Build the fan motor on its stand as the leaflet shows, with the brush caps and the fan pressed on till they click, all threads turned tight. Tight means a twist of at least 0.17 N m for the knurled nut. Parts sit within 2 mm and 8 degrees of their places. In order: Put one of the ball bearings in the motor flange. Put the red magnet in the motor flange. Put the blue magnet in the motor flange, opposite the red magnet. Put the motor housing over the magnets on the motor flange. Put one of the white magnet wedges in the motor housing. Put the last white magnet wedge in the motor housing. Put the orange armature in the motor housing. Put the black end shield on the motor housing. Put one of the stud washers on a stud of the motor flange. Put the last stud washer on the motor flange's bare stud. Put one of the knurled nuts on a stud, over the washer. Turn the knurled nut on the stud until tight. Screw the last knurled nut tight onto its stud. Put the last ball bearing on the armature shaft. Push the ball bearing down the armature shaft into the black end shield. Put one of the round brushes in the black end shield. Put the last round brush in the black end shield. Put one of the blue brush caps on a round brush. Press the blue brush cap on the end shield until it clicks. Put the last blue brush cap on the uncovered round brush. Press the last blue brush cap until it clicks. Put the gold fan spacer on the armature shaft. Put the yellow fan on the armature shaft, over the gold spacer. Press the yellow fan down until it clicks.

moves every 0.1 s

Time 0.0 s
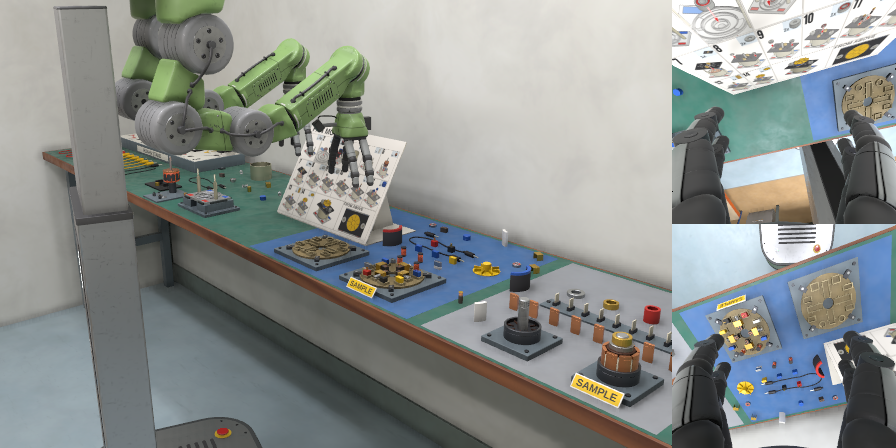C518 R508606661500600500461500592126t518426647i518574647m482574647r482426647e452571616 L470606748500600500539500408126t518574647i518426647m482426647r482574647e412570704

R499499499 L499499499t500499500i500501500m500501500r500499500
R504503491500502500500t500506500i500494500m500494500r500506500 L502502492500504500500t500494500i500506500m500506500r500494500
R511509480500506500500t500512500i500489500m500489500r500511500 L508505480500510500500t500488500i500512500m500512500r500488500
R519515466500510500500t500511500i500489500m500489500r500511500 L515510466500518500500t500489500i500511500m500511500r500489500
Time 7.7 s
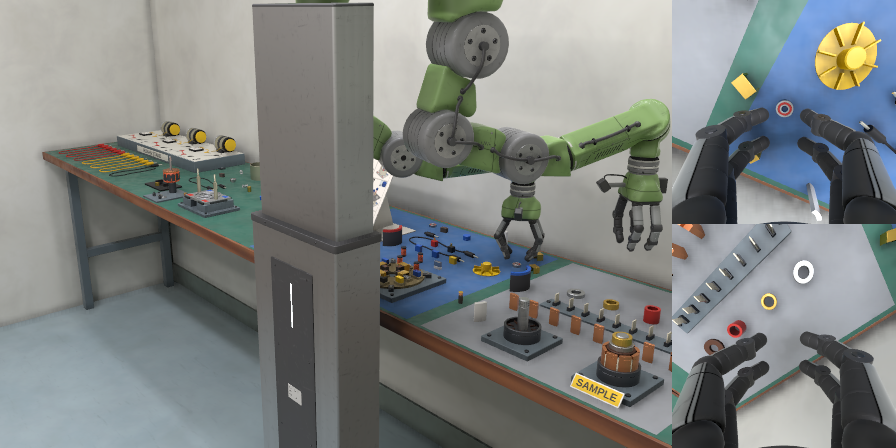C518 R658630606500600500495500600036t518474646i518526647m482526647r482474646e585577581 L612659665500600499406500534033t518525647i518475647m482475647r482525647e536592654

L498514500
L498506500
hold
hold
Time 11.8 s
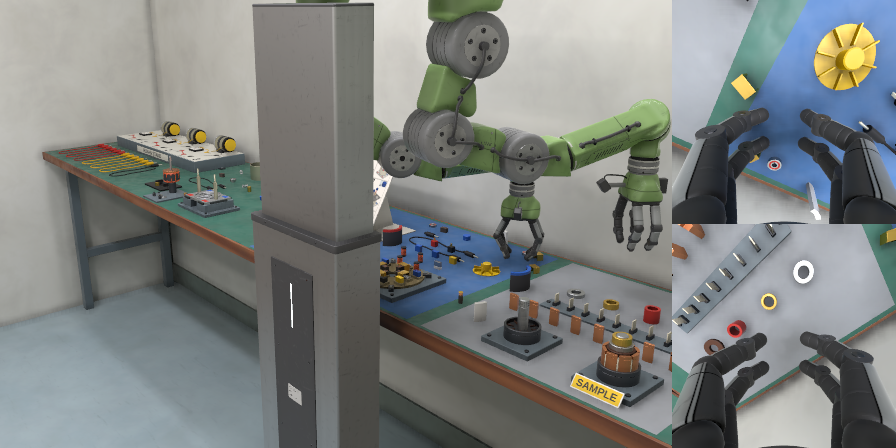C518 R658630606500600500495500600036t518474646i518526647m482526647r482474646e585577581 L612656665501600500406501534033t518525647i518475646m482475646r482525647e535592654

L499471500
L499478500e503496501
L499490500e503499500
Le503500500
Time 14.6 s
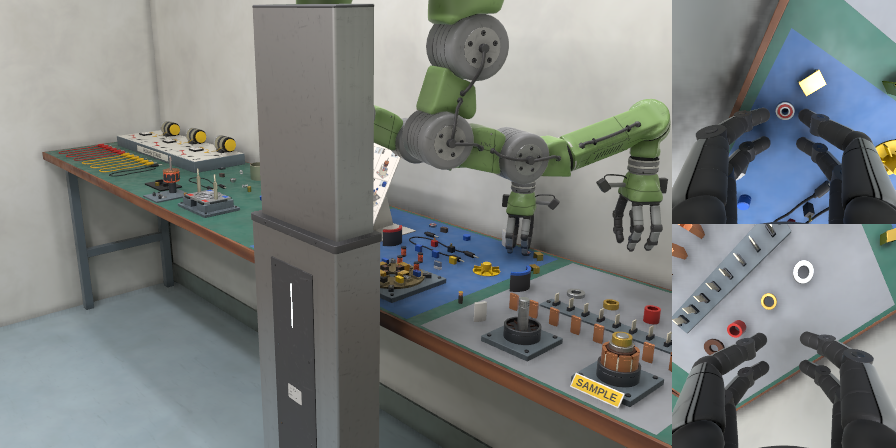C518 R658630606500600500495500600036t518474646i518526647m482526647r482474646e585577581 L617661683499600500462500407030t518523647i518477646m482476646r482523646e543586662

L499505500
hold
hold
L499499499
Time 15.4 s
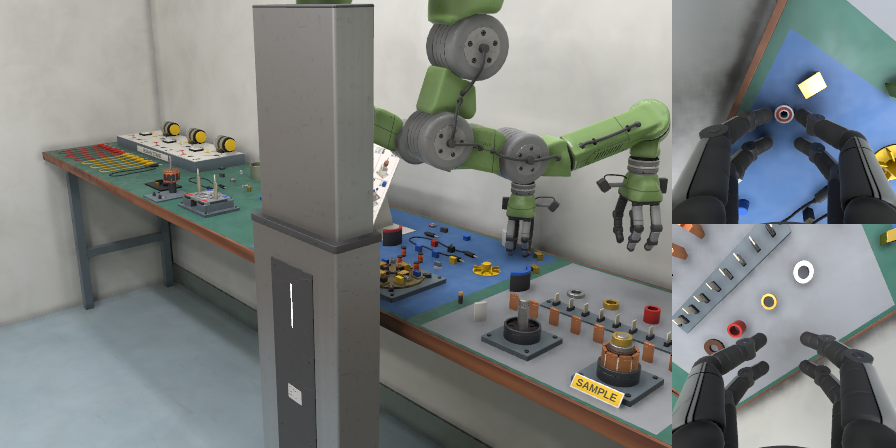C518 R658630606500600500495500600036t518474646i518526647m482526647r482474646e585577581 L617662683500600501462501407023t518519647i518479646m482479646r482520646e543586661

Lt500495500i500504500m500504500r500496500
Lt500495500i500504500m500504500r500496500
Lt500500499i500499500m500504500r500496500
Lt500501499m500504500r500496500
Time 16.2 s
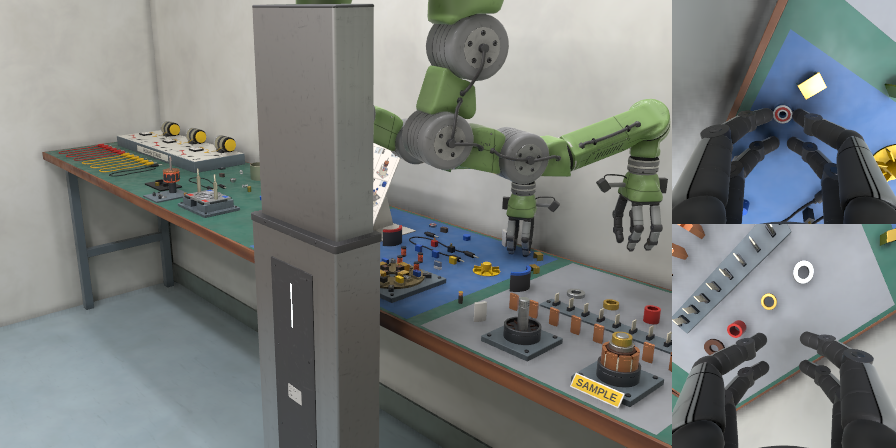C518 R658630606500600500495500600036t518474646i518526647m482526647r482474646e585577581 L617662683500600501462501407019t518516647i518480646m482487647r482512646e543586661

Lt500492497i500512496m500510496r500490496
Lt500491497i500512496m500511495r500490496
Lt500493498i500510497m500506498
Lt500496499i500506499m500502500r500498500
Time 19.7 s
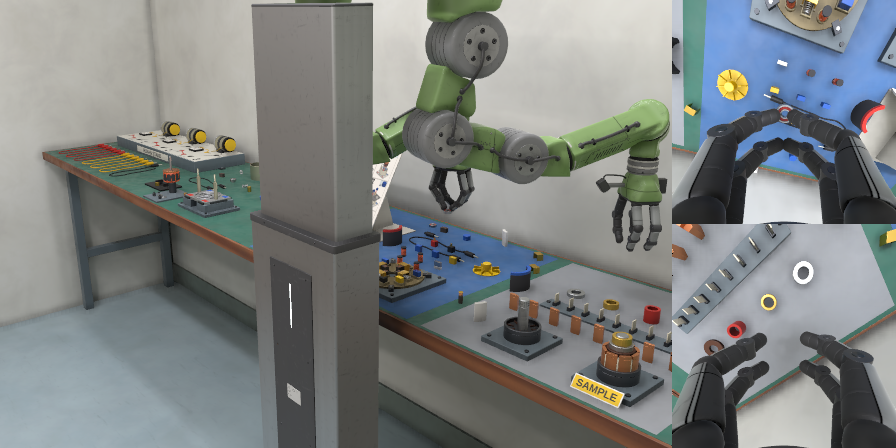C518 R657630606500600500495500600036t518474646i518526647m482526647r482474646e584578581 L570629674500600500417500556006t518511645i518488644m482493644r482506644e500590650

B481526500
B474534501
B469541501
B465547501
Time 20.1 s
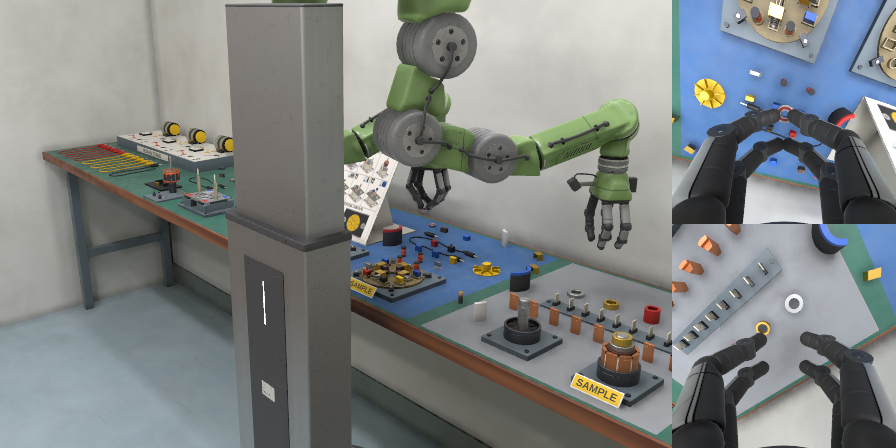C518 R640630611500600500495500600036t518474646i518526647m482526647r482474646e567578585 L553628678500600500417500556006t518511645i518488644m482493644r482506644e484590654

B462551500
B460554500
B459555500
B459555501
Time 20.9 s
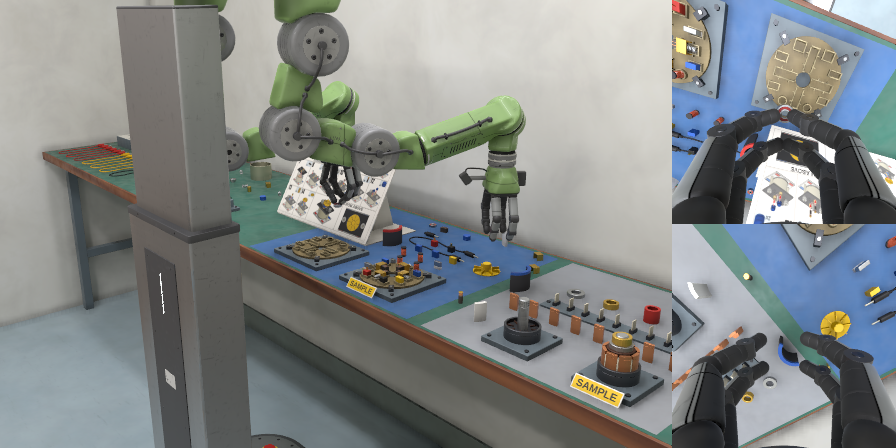C518 R586630624500600500495500600036t518474646i518526647m482526647r482474646e515578598 L499628691500600500417500556006t518511645i518488644m482493644r482506644e431590667

B476533501
L502500498500500500500 B481525500
L503500499 B487517500
B494508500
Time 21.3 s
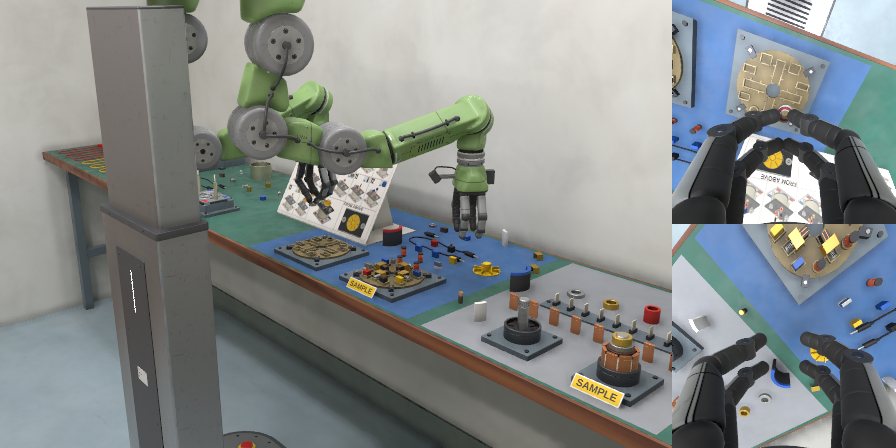C518 R573630627500600500495500600036t518474646i518526647m482526647r482474646e501578602 L486628694501600500417501556006t518511645i518488644m482493644r482506644e417590670

hold
hold
hold
hold
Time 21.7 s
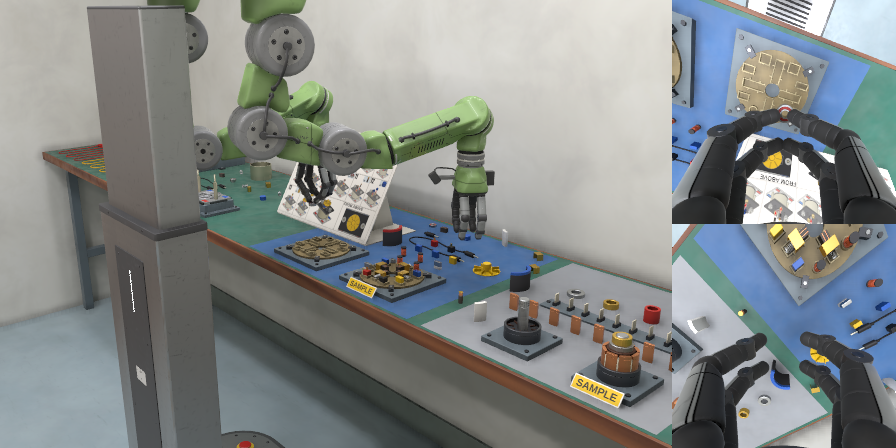C518 R573630627500600500495500600036t518474646i518526647m482526647r482474646e501578602 L486629695500600500417500556006t518511645i518488644m482493644r482506644e417590670

hold
hold
hold
hold
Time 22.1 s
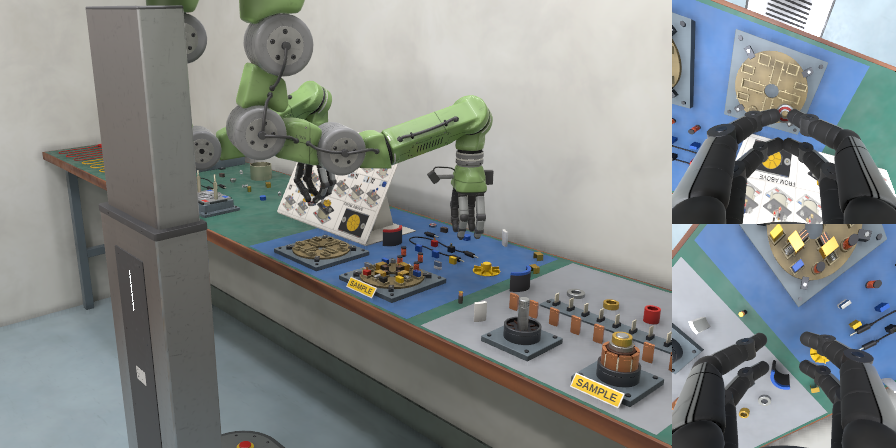C518 R572630627500600500495500600036t518474646i518526647m482526647r482474646e501578602 L485628695500600500417500556006t518511645i518488644m482493644r482506644e416590670

hold
L495499513500497500500
L488498529500494500500
L482498544500491500500
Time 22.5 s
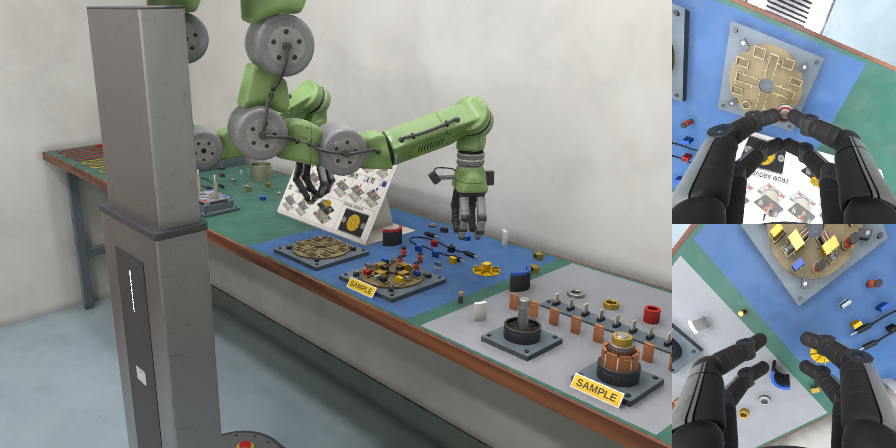C518 R573630627500600500495500600036t518474646i518526647m482526647r482474646e501578602 L485628698500600500416500554006t518511645i518488644m482493644r482506644e416590671

L479498554500489500500
L478498559501487500500
L478498560501485500500
L478498560501483500500
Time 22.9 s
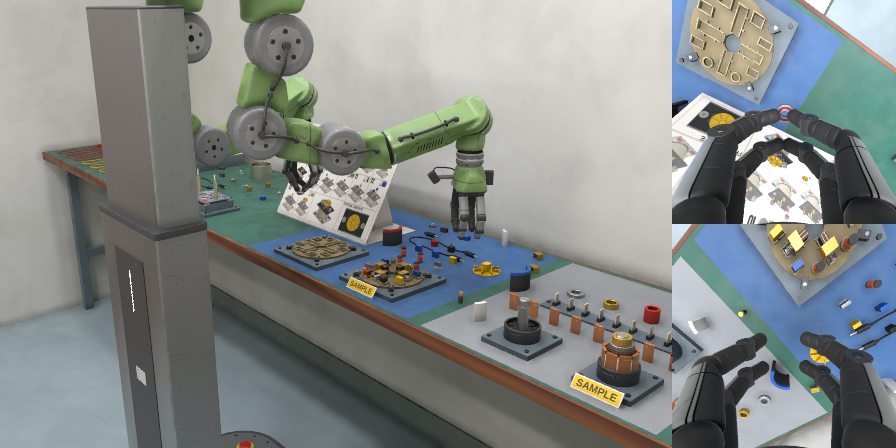C518 R573630628500600500495500600036t518474646i518526647m482526647r482474646e501578602 L475628724500600499407501536006t518511645i518488644m482493644r482506644e420589676

L476498560501482500500
L470498557501481500500
L464497553501480500500
L457497547501479500500
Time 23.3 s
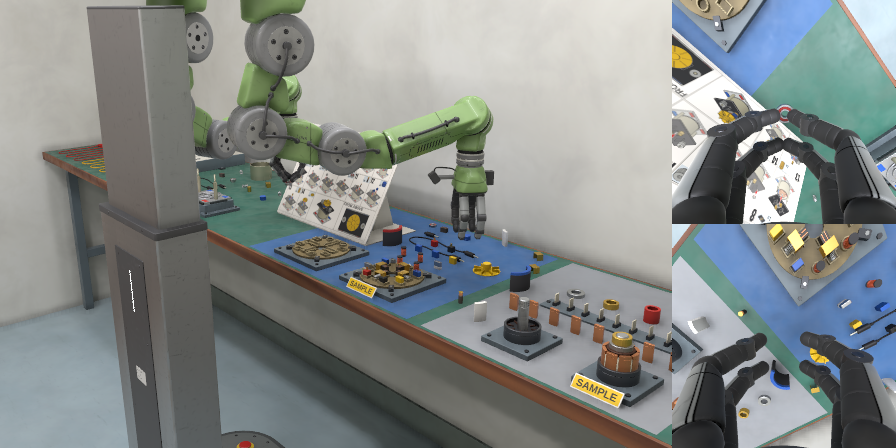C518 R573630628500600500495500600036t518474646i518526647m482526647r482474646e501578602 L463627748501600499400501510006t518511645i518488644m482493644r482506644e422587687

L451497541501479501500
L448498537501479501500
L447497536502479501500
Re501501500 L446498536501479501500e489490519
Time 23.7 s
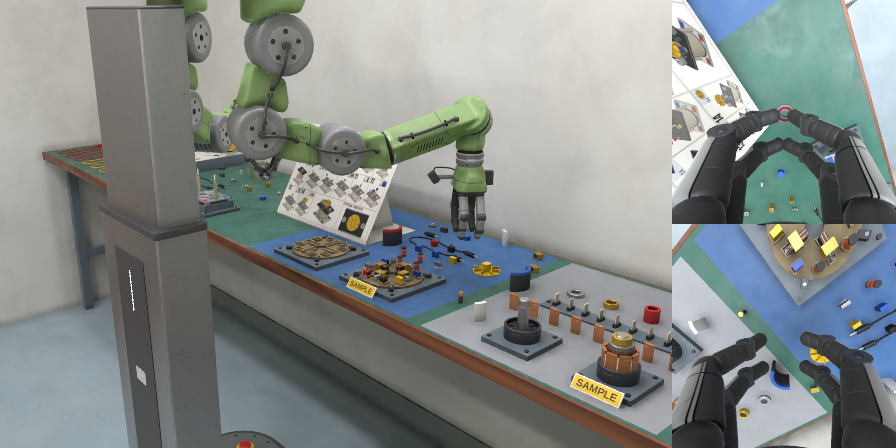C518 R573630628500600500495500600036t518474646i518526647m482526647r482474646e500578602 L442626764501600499402501480006t518511645i518488644m482493644r482506644e419585694

L446498536501479500500
L447498536501480500500
L447499536501481501500
L447498537501483501500
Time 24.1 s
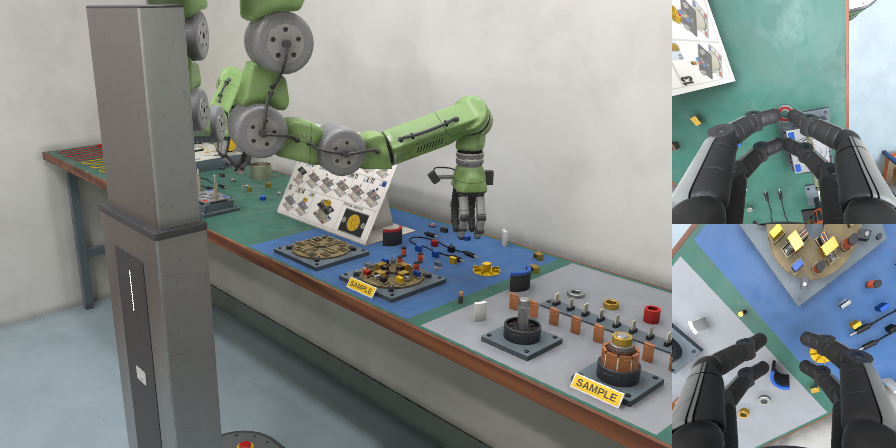C518 R573630628500600500495500600036t518474646i518526647m482526647r482474646e501578602 L419626779501600499412500452006t518511645i518488644m482493644r482506644e413581705

L447498536501484501500
L447498535501486501500
L450498534501488501500
L459498527501490501500e483491526
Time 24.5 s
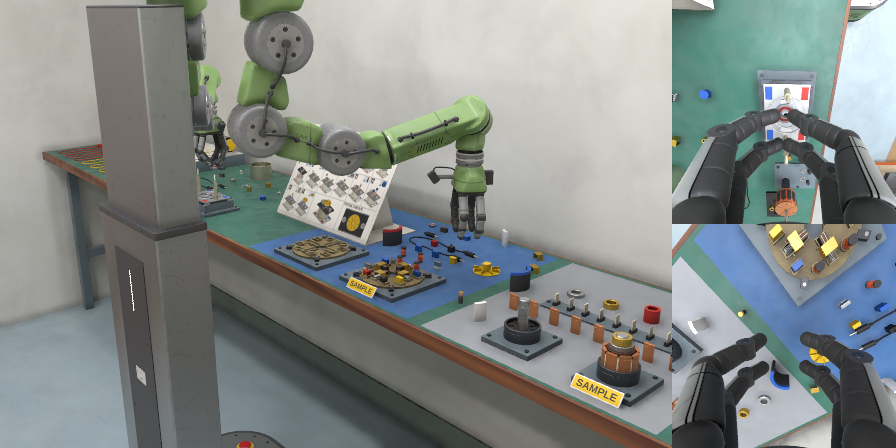C518 R573630628500600500495500600036t518474646i518526647m482526647r482474646e501578602 L400626793501600499422500437006t518511645i518488644m482493644r482506644e405575719

L471498519502492501500e488494517
L486498509e494498508
Re500495500 L496497502501498500500e498500503
hold
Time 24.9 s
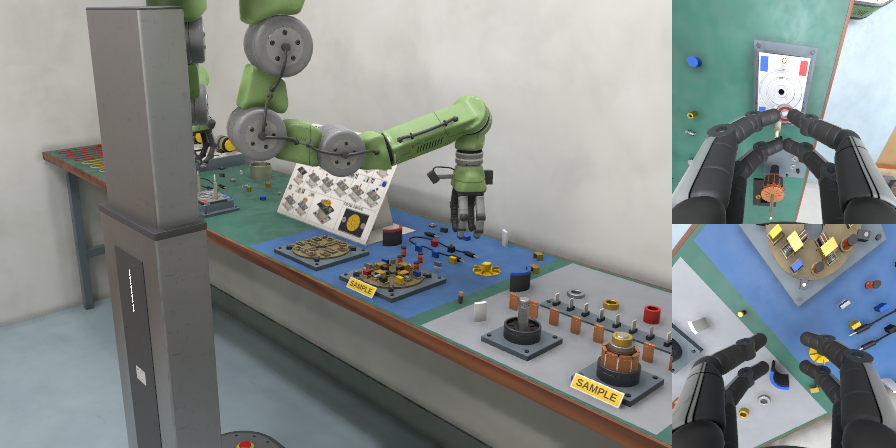C518 R572630628500600500495500600036t518474646i518526647m482526647r482474646e501578602 L389626800500600500429500430006t518511645i518488644m482493644r482506644e401574724

hold
L503501500
L505503501
L505512500
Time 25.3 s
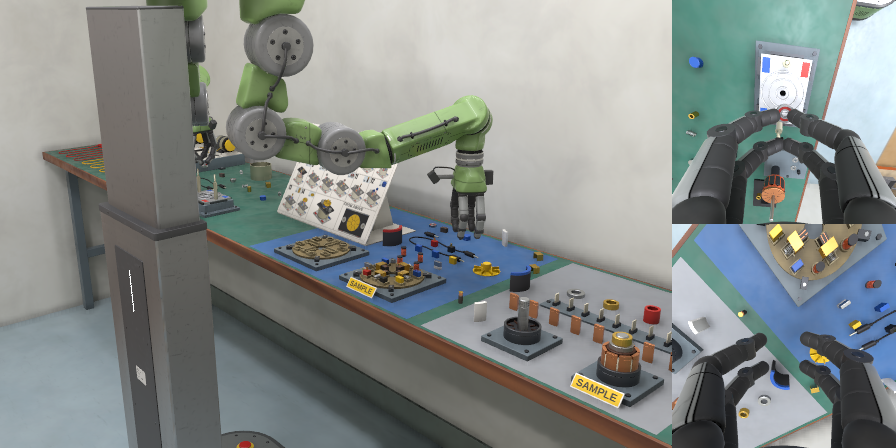C518 R572630628500600500495500600036t518474646i518526647m482526647r482474646e500577602 L391627800500600500429500430006t518511645i518488644m482493644r482506644e402574724

L504523499
L502531499
L500533499
L500531499
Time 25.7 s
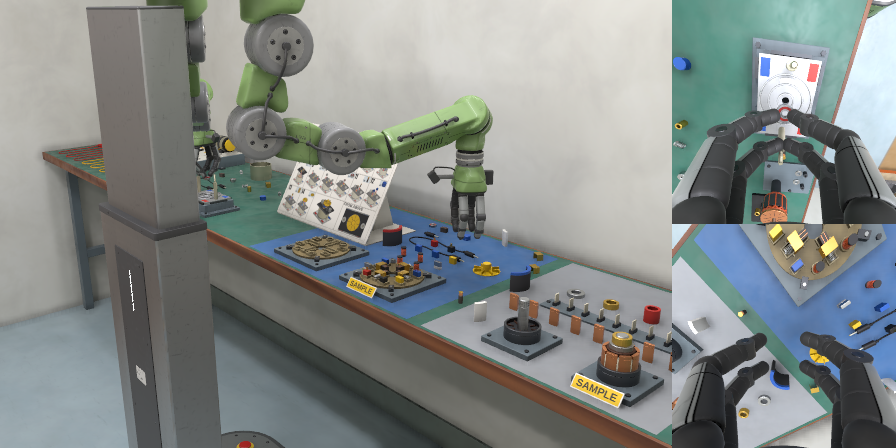C518 R573630628500600500495500600036t518474646i518526647m482526647r482474646e500577602 L392639800500600500429500430006t518511645i518488644m482493644r482506644e402578724

L500526499
L500515499
hold
hold
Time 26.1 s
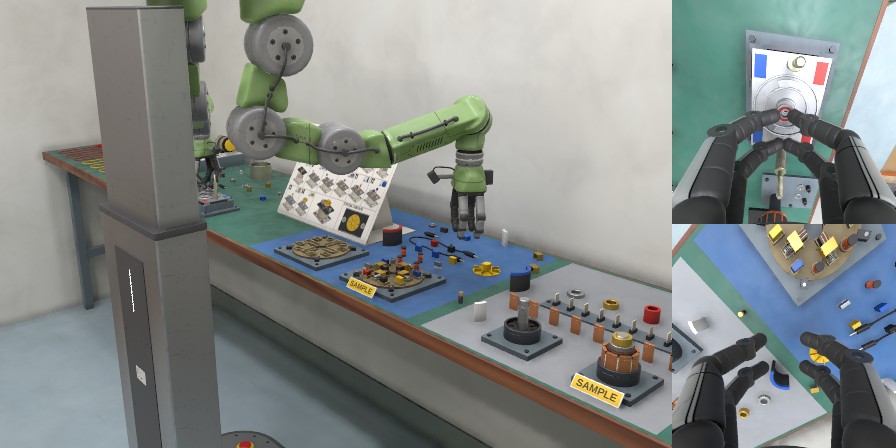C518 R572630628500600500495500600036t518474646i518526647m482526647r482474646e500577602 L392646800501600500429500430006t518511645i518488644m482493644r482506644e402580724

hold
hold
hold
L500498498
hold
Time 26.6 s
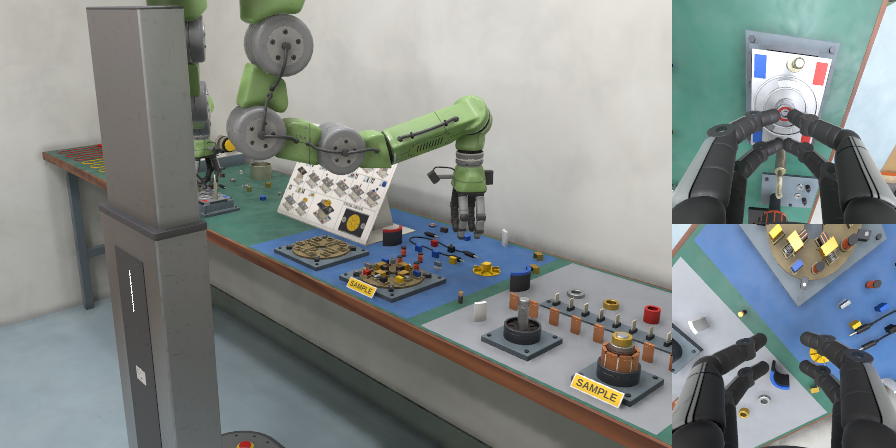C518 R572630628500600500495500600036t518474646i518526647m482526647r482474646e500577602 L392646800500600500429500430006t518511645i518488644m482493644r482506644e402581724

hold
hold
L500503499
L499507500
L499507499
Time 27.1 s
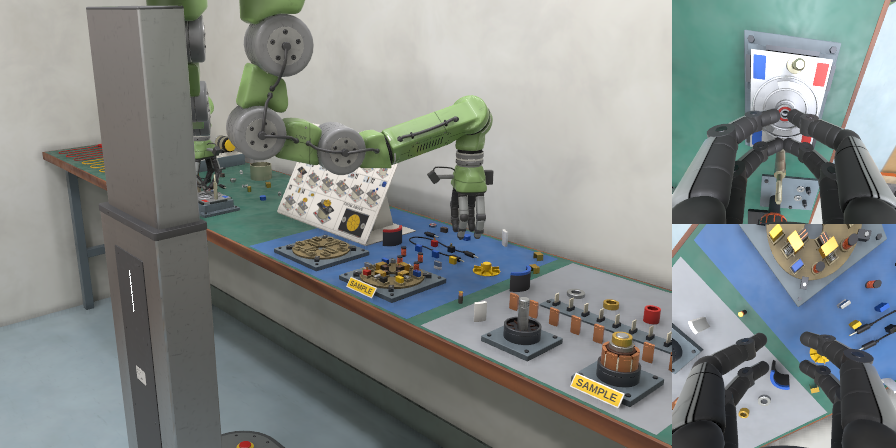C518 R573630628500600500495500600036t518474646i518526647m482526647r482474646e500577602 L392647800500600500429500430006t518511645i518488644m482493644r482506644e402581724

L499504499
hold
L500500499
L501500498
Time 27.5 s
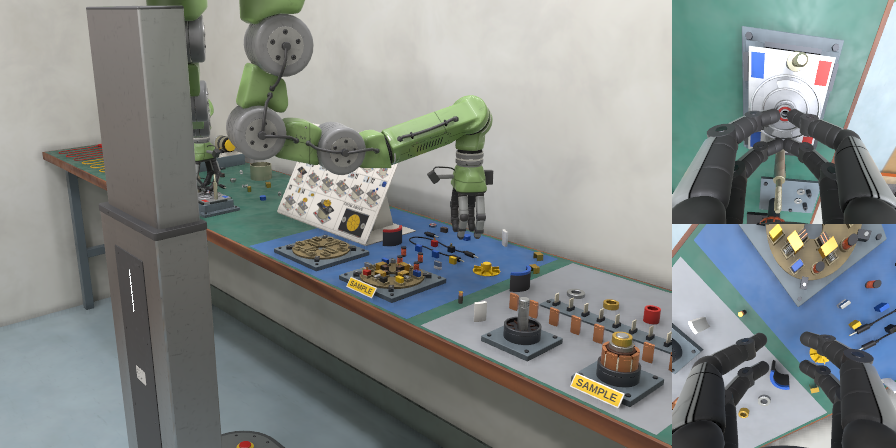C518 R572630628500600500495500600036t518474646i518526647m482526647r482474646e500577602 L391649800500600500429500430006t518511645i518488644m482493644r482506644e402581724

L501500498
L501500498
hold
L500501498
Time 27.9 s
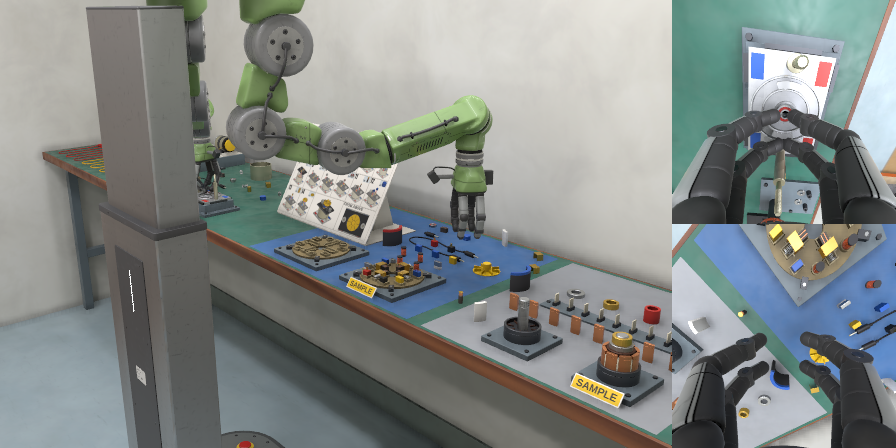C518 R572630628500600500495500600036t518474646i518526647m482526647r482474646e501577602 L392649800500600500429500430006t518511645i518488644m482493644r482506644e402581724

hold
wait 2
Li500504499m500504499r500497499
Lt500501500i500501500m500499500r500502500
L500498498t500504501i500497501m500493502r500508502
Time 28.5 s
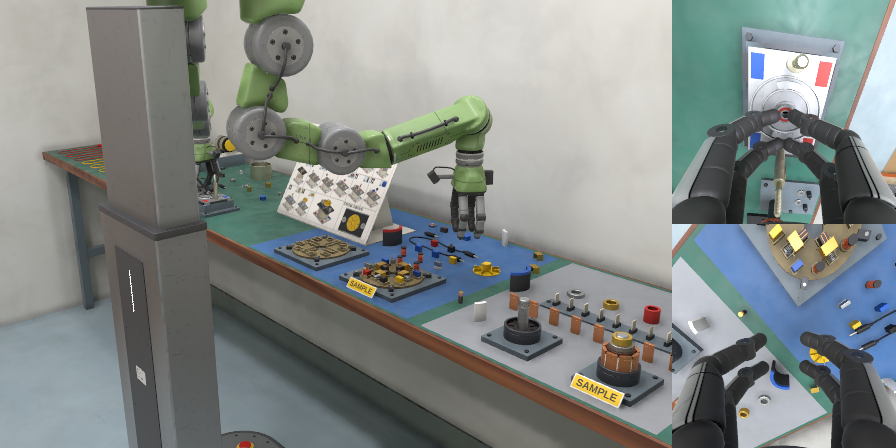C518 R572630628500600500495500600036t518474646i518526647m482526647r482474646e501577602 L392649800501600500429500430007t518511645i518488644m482492644r482507644e402581724

L500493498t500505502i500496502m500491502r500509502
L500491499i500496502m500500502r500500502
L499493501m500502501r500498501
hold
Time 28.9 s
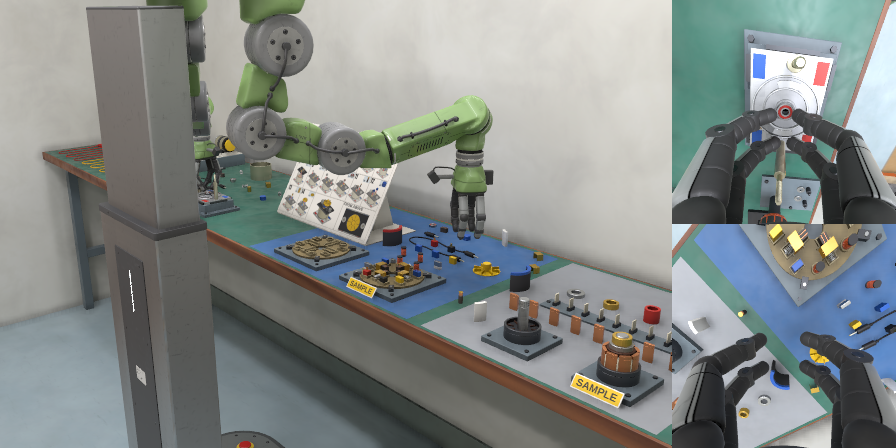C518 R573630628500600500495500600036t518474646i518526647m482526647r482474646e500577602 L392647800500600500429500430015t518516647i518484646m482489646r482510646e402581724

L498499501m500505500r500495500
L499501500
L499503499m500505500r500495500
L500504499t500497499i500503499m500503499r500498499
